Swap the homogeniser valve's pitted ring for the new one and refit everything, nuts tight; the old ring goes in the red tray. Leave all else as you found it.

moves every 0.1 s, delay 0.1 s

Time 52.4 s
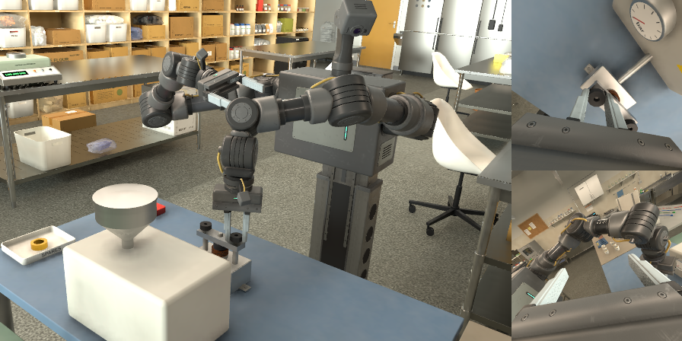C520 R501563556574514434433525430110e425595642 L499638503500600500400500495029e558555518

L500500500499441500500e501499500
L500500500499440500500e500500500
L500500500500441500500e500499500
L500500500500440500500e501499500
L500500500500441500500e500501500
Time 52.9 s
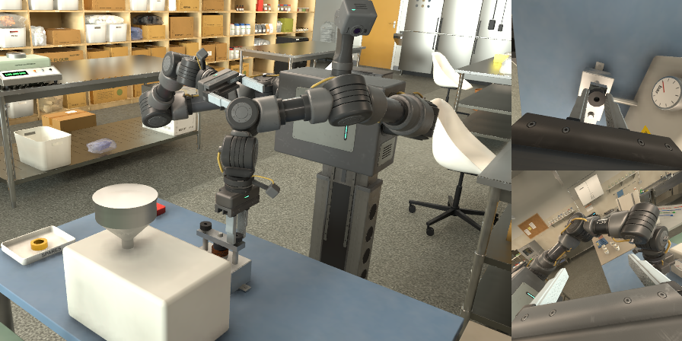C520 R502563556574514434433525430110e425595642 L499638503500600500451500413029e558555518

L500500500500441500500e501502499
L500500500500440500500e500500500
L500500500500441500500e500500500
L500500500500440500500e500500500
L500500500500440500500
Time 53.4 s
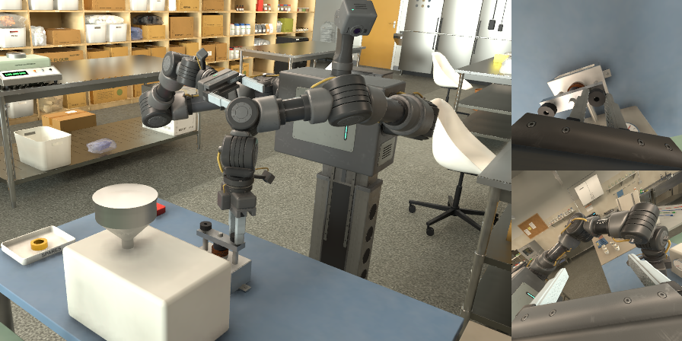C520 R502563556574514434433525430110e425595642 L499638503500600500547500412029e558555518

L500500500500440500500e500506498
L500500500500445500500
L500500500500463500500
L501500500500483500500
hold
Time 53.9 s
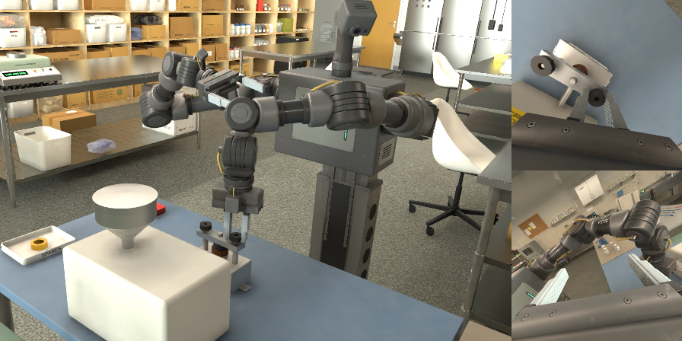C520 R501563556574514434433525430110e425595642 L499638503500600500597500475029e558558518

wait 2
L500500500500500500510
L500500500500500500509
L501500500
hold
L500500500
